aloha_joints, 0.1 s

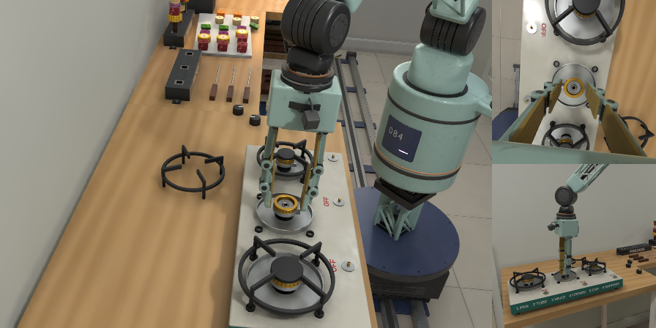R joints -13 36 96 2 43 -37, 832 191 111, 7 5 -100, 74 -67 2, 58. Torso joints 28. Base. Camera 1414 718 743, -54 -61 -59, -78 62 7
[-0.222, 0.634, 1.681, 0.043, 0.749, -0.645, 0.33, 0.028, 0.000, 0.000, 0.000]

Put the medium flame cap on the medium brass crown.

[-0.221, 0.629, 1.678, 0.042, 0.756, -0.644, 0.33, 0.028, 0.000, 0.000, 0.000]
